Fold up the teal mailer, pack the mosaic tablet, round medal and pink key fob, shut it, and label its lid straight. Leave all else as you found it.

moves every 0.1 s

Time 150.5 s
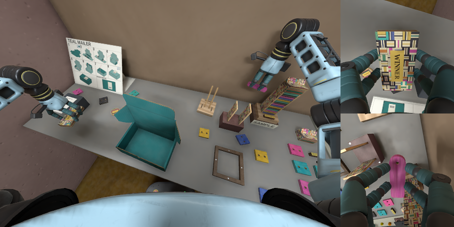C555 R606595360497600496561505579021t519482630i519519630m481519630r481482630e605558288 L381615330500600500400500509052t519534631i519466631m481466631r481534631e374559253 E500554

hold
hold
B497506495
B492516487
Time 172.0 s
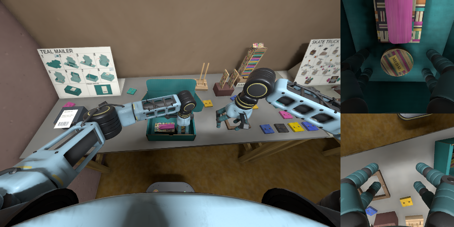C555 R563611316500600500402500518059t519462631i519538631m481538631r481462631e620562266 L516644329500600500500500600094t519555631i519445631m481446631r481554631e445583300 E500554

Li500497500
hold
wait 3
L500487498
L501465497
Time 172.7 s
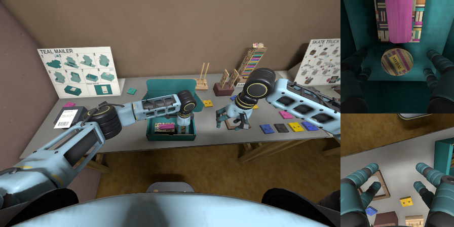C555 R563611316500600500402500518059t519462631i519538631m481538631r481462631e620562265 L516643329500600500500500600096t518556631i519444631m481444631r481556631e445583300 E500554

L502443496501501500500
L501429494
R491504500500499503500 L497430492507501499500
R478513503501496507500 L490439490517502499500
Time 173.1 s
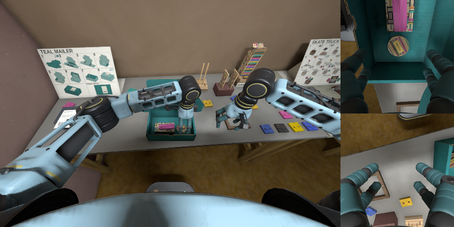C555 R562612316499600500402499517059t519462631i519538631m481538631r481462631e620562266 L516623327501600503501497600096t518556631i519444631m481444631r481556631e444576303 E500554

R464521507501492511500 L483445487527503498500
R455526509501490513500 L477445485533504497500
R451528509502489515500 L473441486535505497500
R450528509502489515500e485518517 L471437488536505497500e465463504
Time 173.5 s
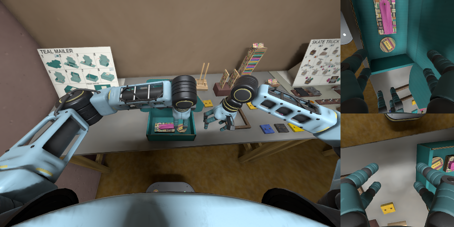C555 R549619319485599500401485507059t519462631i519538631m481538631r481462631e617567270 L510605324505593537505463593096t518556631i519444631m481444631r481556631e434569305 E500554

R458527508502491513500e487515514 L472436493536505497500e467458502
R473525505 L473438500536505497500
R486522502501497505500 L475446510536505497500
R495521500 L479457521536504497500
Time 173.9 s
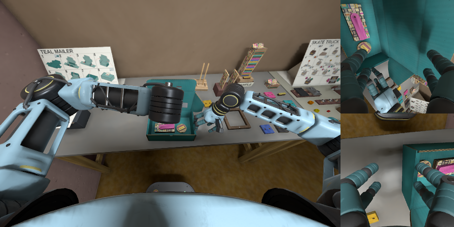C555 R541628321476597500403476501059t519462631i519538631m481538631r481462631e614572274 L502587326511572569507431572096t518556631i519444631m481444631r481556631e424558305 E500554

R499516499 L483472534536504497500
R500510499 L488488548536504497500
L494504551531504498500e480513492
R500506499 L500518544
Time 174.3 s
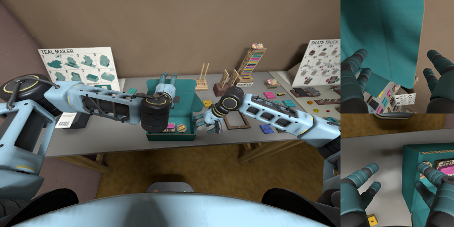C555 R541630322474597501403474500061t519462631i519539631m481539631r481462631e614573274 L499582341516543589507410542096t518556631i519444631m481444631r481556631e416556303 E500554

Rm500498500 L503524526516502499500
Ri500498501 L504522508518501497500
L504518493524501496500
Ri500497501m500497501 L503516484529500495500
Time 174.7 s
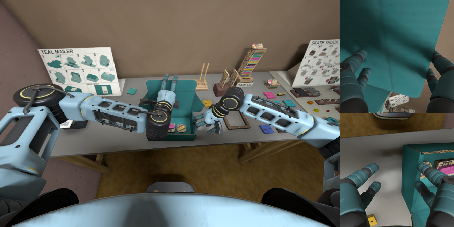C555 R541630321474596500404474500061t519462631i519540631m481540631r481462631e614573273 L501588344517523596504403523096t518556631i519444631m481444631r481558631e416562303 E500554

L503520480531500494500
Ri500496501m500496501 L502526479530500494500
L502534481527501495500r500495501
L502542485523501496500i500501500m500501500r500493502e517544491
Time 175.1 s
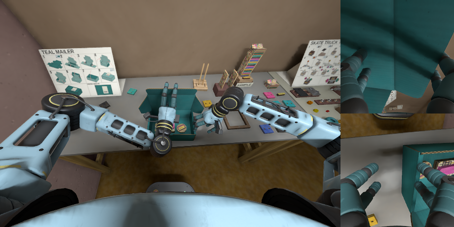C555 R541630322474597501403474500061t519462631i519539631m481539631r481462631e614573274 L501594339518490598498400491107t518567628i519444631m481444631r481566628e422571304 E500554

Ri500496501m500496501 L501549491515501497500t500486504i500507501m500507501r500485504e511550484
L501551497507500499500t500483505i500512502m500513502r500481505e503550479
L499545499496500501500t500486503i500513501m500513501r500483503e498536482
Ri500496501 L499537500487500503500i500507500m500507500r500490501
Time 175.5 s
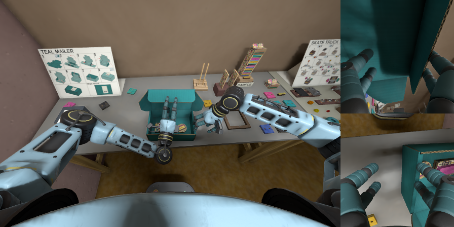C555 R541629322474596500404474500060t519462631i519539631m481539631r481462631e614573274 L502608337518483597497401483081t518552632i519455633m481456633r481551633e424585298 E500554

Ri500496501m500496500 L498527502480500504500t500496500i500501500m500501500r500495500
L497520504476500504500i500498499m500498499r500499499
Rm500495500 L497513507474500504500i500496499m500496499r500501499
Ri500495501 L497509510474500505500t500498500i500496499m500496499r500502499
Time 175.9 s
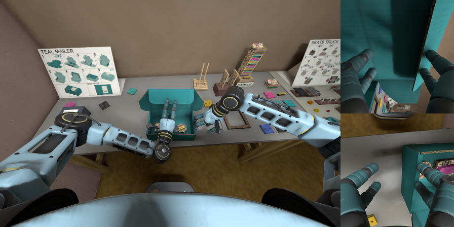C555 R541629322473596500404473500060t519462631i519539631m481538631r481462631e614573274 L501614338518508598502400507084t518553631i519453632m481454632r481550632e421586296 E500554

L498505510478500504500i500496500m500496500r500502500
L499503507485500502500t500498500i500496500m500497500r500502500
R504495496i500495500 L499497494488500501500t500502500i500492499m500491499r500506499
R512477491 L499489477486500502500
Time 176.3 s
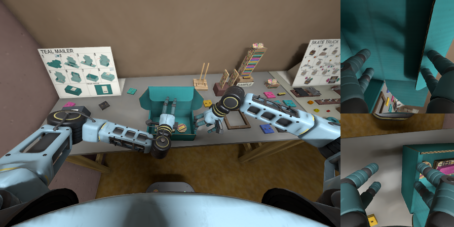C555 R541629321474597500403474500060t519462631i519538631m481538631r481462631e614572273 L501615339517525595504403525093t518557630i519447632m481448631r481553631e418583296 E500554

R522460489495501503500 L498479462481501503500t501501501r500504500
R530447491488502513500i500499500m500499500 L498469455475502505500e496483506
R533448503481502523500i500503500m500502500 L496462456471504506500t501497501m500499500e496474509
R532456524477503530500m500503500 L494458463468505507500
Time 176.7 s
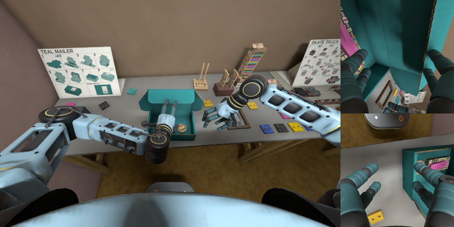C555 R549615319461592489408462506057t519462631i519536631m481536631r481462631e619567267 L500607326517550585510413549097t519558631i519444631m481444631r481556631e416579298 E500554

R526467543475503534500 L490456472467507508500
R515476557475503535500m500502500 L487455481466508509500t500497500
R499483561475503536500 L482454490466510510500t500498500
R482488561475503535500 L479455497466510510500t499500500e488463504
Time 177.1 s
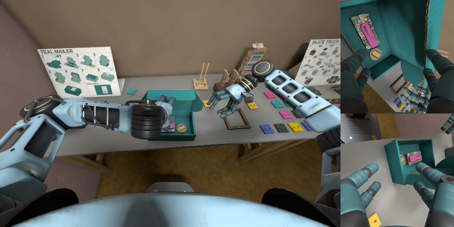C555 R553607335431566469428435523059t519462631i519537631m481538631r481462631e613570276 L496595320517578560523438575095t519555631i519444631m481444631r481556631e414570299 E500554

R474492549480503529500 L476461501466505506500e485463501
R478495530487502519500 L473472504468494500500e485470498
R486497513 L470483507469482495500e483482494
L468491508470475493500e478485490
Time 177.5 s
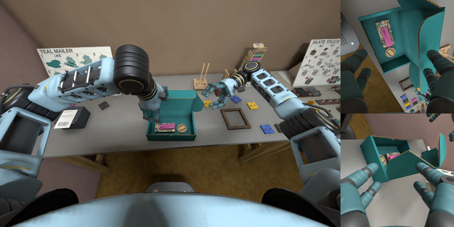C555 R548605345419544462443425535059t519462631i519537631m481538631r481462631e598575289 L488587321514594531518467593096t518556631i519444631m481444631r481556631e409561299 E500554

L468495509470471492500e479490489
L468497510471471492500
L467499510471470492500
L467499510471471493500
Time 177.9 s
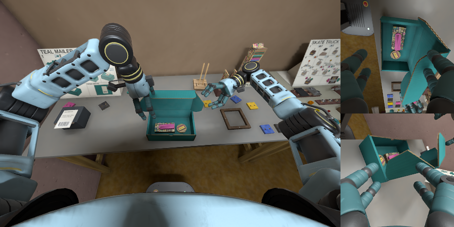C555 R547605345418544462443425535059t519462631i519537631m481538631r481462631e598575289 L478586324516599504486498599096t518556631i519444631m481444631r481556631e403559296 E500554

L467500510471471493500
L468501510471471493500
L469504511471471493500
L472506513471471493500
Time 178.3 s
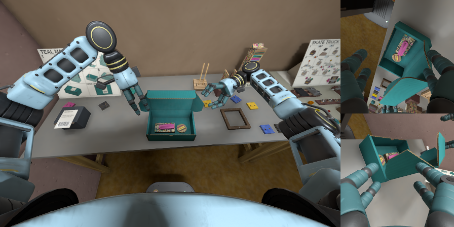C555 R547605345419544462443425535059t519462631i519537631m481538631r481462631e598575289 L468587327526594480458530585096t518556631i519444631m481444631r481556631e399561292 E500554

L475510515471471493500
L480513517471471493500
L483517519471471493500
L486520520471471493500
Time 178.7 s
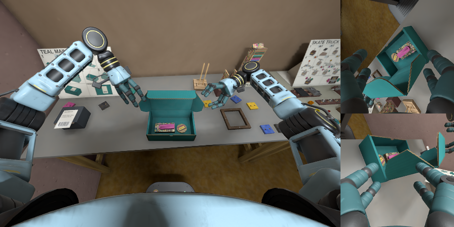C555 R547605345419544462443425535059t519462631i519537631m481538631r481462631e598575289 L463591332543582462439557555096t518556631i519444631m481444631r481556631e398565291 E500554

L487522521471470493500
L488523521471470493500
L488523521472470493500
L489524521472471493500e508513502
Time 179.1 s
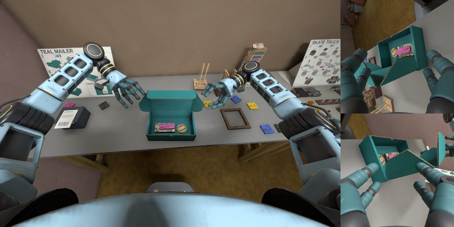C555 R547605345419544462443425535059t519462631i519537631m481538631r481462631e598575289 L459597339562565455433573513096t518556631i519444631m481444631r481556631e400570291 E500554

L489524521472471493500e509513503
L489524521471471493500e510512502
L491520517476475494500
L494513510484484496500
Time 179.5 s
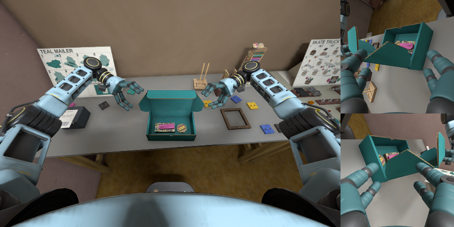C555 R547605345419544462443425535059t519462631i519537631m481538631r481462631e598575289 L457604345579547459441575471096t518556631i519444631m481444631r481556631e402573291 E500554

L497506504493492498500
hold
hold
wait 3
L501499498
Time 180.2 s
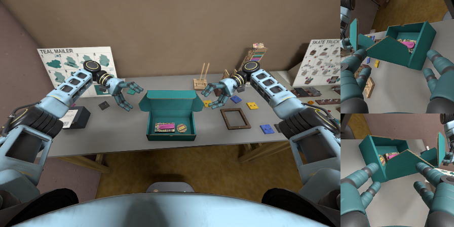C555 R547605345419544462443425535059t519462631i519537631m481538631r481462631e598575289 L456605346581544461443575466096t518556631i519444631m481444631r481556631e403574291 E500554

hold
hold
hold
R494500506493500500500t500494500i500506500m500506500r500494500 L507499506493500500500t500495500i500506500m500506500r500496500
R487500511487500500500t500489500i500512500m500511500r500489500 L514500512487500500500
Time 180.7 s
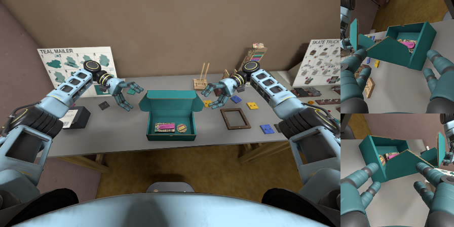C555 R547605346418544462443426536061t519461631i519538631m481539631r481461631e597575290 L457605347581544461443574465094t518555631i519445631m481445631r481556631e403574292 E500554

R474500513486501499500t500490500 L527500514486499501500i500506500
R463501510489503498500 L538502510489498502500t500497500m500504500r500496500
R454501503494506496500 L547502503494494505500t500499500m500502500r500499500
R451501496498509494500e505506497 L549501496498491507500t500495501i500508501m500508501r500494501
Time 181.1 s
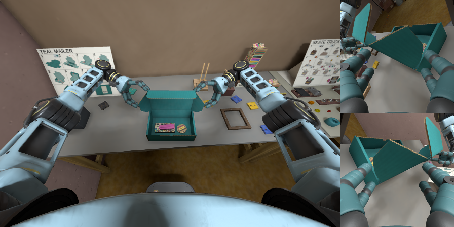C555 R538605349418540458443432546081t519451631i519549632m481548631r481452631e587575295 L466605350581540456442568455084t518550631i519450631m481450631r481552631e414574297 E500554

R460501493501510493500 L539501493501490507500t500499500i500501500m500501500r500498500
R472500493502510493500m500501500 L527500493502490507500t500497500i500505500m500505500r500495500
R483501495503509494500 L517500495503491506500t500501499i500497500m500497500r500500499
R488501494504508494500 L513500494505492505500
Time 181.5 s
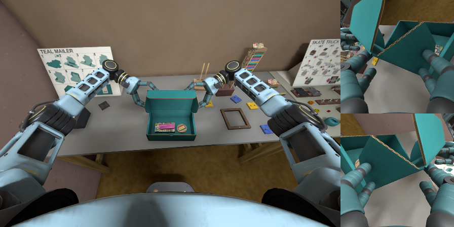C555 R527606349418546467443436551082t519450631i519549631m481549631r481451631e592576293 L477606349581547465442564450079t518549631i519454631m481454631r481548632e410576295 E500554

R492501488512506496500 L508501488512494503500m500497500e473500483
R495501481521504498500 L505502480521496502500
R498502474528502500500 L502503474528498500500
R499504471532501501500 L501505471532499500500t501499501
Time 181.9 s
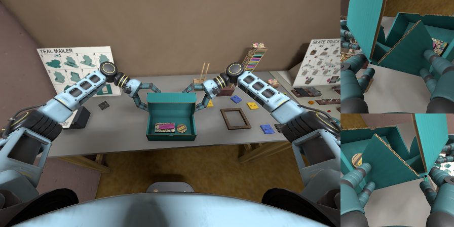C555 R525607345418554480443430543083t519450631i519549631m481549631r481451631e602576285 L479607345581555478442570458083t518550631i519451631m481451631r481550631e400576288 E500554

R500507471533500501500t500501500 L500506471533500499500
R500509472533499500500 L500509472533500499500t501498501
R499511473533499500500i500499500 L500512473532501499500
R499513475532499499500 L500513474531501500500t500498500
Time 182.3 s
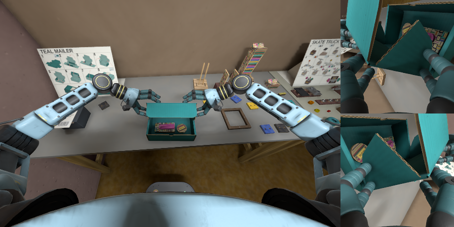C555 R525609337419558500443420516084t519451631i519551631m481549631r481451631e612577273 L479609338581558499442580485083t519549631i519450631m481451631r481550631e389577276 E500554

R500510478528499495500i500498500e520490472 L500510478527501505500i500501500
R502506483522498489500i500498500 L498506483523502511500
R503502487517498484500i500497500 L497502488517502516500
R503500491512498483500 L497500492513502517500t499499500
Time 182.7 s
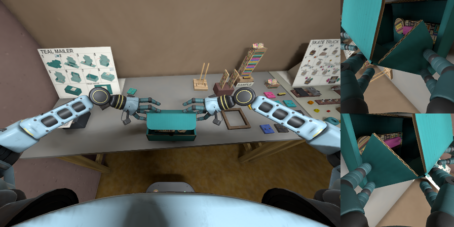C555 R526612332424563515436424494083t519451631i519550631m481549631r481451631e618574266 L478612333576563514436576508083t519549631i519450631m481451631r481550631e383575270 E500554

R503499495508499487500 L498499495508501513500
Ri500497500 Li500502500
Ri500496500 Lt500501500
hold
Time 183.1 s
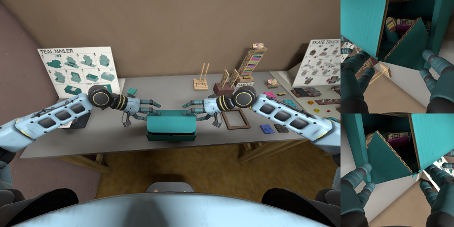C555 R526612331431570519428432489083t519451631i519550631m481549631r481451631e618572266 L477612332569570518428568513082t518548631i519450631m481451631r481549631e383573270 E500554

L500500498500500501500i500502500
Ri500496500
hold
Li500502500
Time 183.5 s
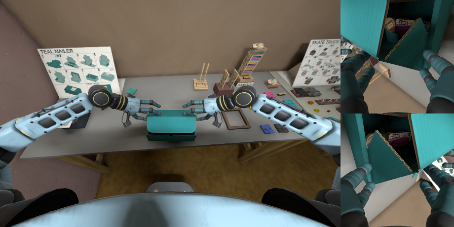C555 R526612331431570519428432489081t519451631i519549631m481549631r481451631e618572266 L477612332569571518427567513082t518549631i519451631m481451631r481549631e383573270 E500554

R500497500500498499500t500495500i500501501m500504500r500496500
R501481505501491496500i500502501
R502463510502481493500i500503501m500504500r500496500 Li500502500
R500458509503472491500t500499500i500503500
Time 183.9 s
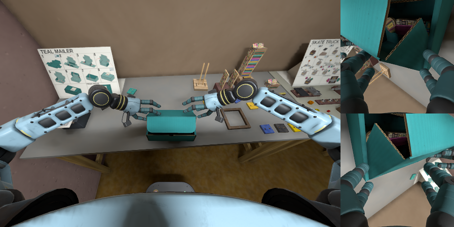C555 R527607333433573512426435480088t519447631i519551631m481552631r481448631e617571269 L477612332568571518427567513082t518549631i519451631m481451631r481549631e383573270 E500554

R498464505504466489500i500503500
R495474499504463488500
R493481496504461487500
R492485494504461487500e467490539
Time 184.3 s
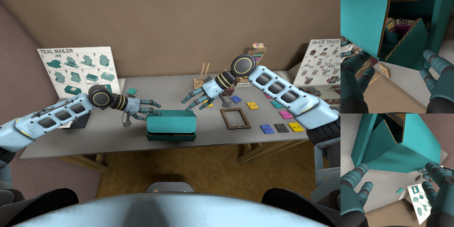C555 R526598333442581491433446450090t519447631i519553631m481553631r481447631e609570281 L477612331568571518427567513082t518549631i519451631m481451631r481549631e383573270 E500554

R490489493503460487500e464488538 Li500502501
R485492492504461487500
R478496490503461487500
R471502489504462487500
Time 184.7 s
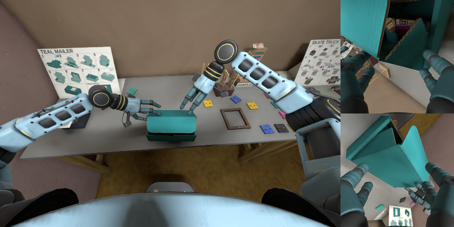C555 R522597330461588473454456423090t519447631i519553631m481553631r481447631e598567292 L477613331569571518427567513082t518549631i519451631m481451631r481549631e383573270 E500554

R466506489504462487500
R464511489504462487500e446486528 Li500502500
R464515489504463487500e446482524
R467526488504467489500e451489518
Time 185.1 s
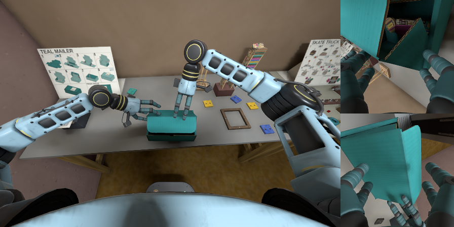C555 R511600327487593465483463408090t519447631i519553631m481553631r481447631e582563301 L477612331569571518427567513082t518549631i519451631m481451631r481549631e383573270 E500554

R471535487503474491500e459499511
R480531490502483495500e471506506
Li500503500
R496508496
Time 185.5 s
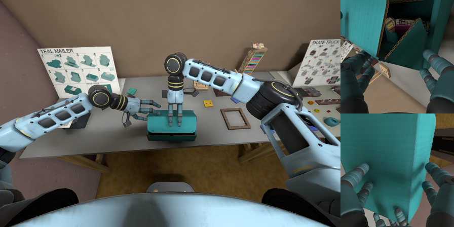C555 R505609324500594466498466406090t519447631i519553631m481553631r481447631e572563304 L478612331569571518427567513082t518549631i519451631m481451631r481549631e383573270 E500554

hold
R501500498501500500500
hold
R501500499t500506500i500495500m500495500r500505500 Lt500494500i500507500m500506500r500493500
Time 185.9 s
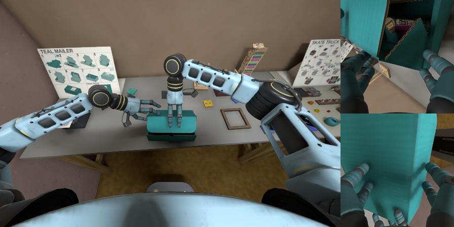C555 R505609324500594466499466406090t519447631i519553631m481553631r481447631e571563304 L477612331569571518427567513082t518549631i519451631m481451631r481549631e383573270 E500554

R501502498504500500500t500512500i500489500m500489500r500511500 Lt500488500i500513500m500512500r500487500
R500505497508500500500t500512500i500489500m500489500r500511500 Lt500488500r500487500
R500508496513500500500t500505500i500491500m500491500r500509500 Lt500489500i500512500m500511500r500488500
R500510496516500500500t500504500i500502500m500502500r500504500 L498498500t500488500i500512500m500512500r500488500
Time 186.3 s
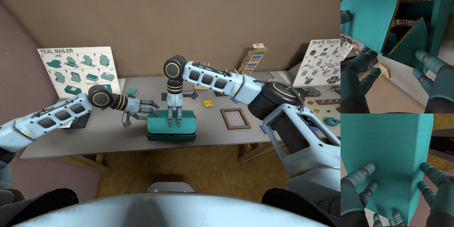C555 R505611324500597475499475403071t519457631i519544631m481544631r481456631e573563304 L477612331569571518427567513057t518535631i519462631m481464631r481535631e383573270 E500554

R501511497517500500500t500501500i500499500m500499500r500501500 L484491503t500488500i500512500m500512500r500488500
R501511498517500500500t500506500i500491500m500491500r500508500 L468483507t500502500i500512500m500512500r500488500
R501510499516500500500 L452480505i500512500m500507500r500495500
R501510499515500500500t500506500i500489500m500489500r500509500 L443484501500498500500i500505500m500506500r500495500
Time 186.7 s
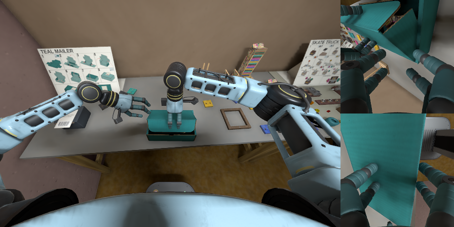C555 R505614324500600492499492400062t519462631i519540631m481540631r481461631e576563303 L468608333569571518427567513042t518534631i519476631m481476631r481524631e380570267 E500554

R501511497515500500500t500505500 L441497495499488497500i500505500m500504500r500496500
R501512494515500500500t500503500 L442511490497477495500t500488498i500512496m500513496r500487496
R501515493516500500500 L445522487496467493500t500495500i500502500m500502500r500498500
R501516492517500500500 L446526485495462492500t500488500
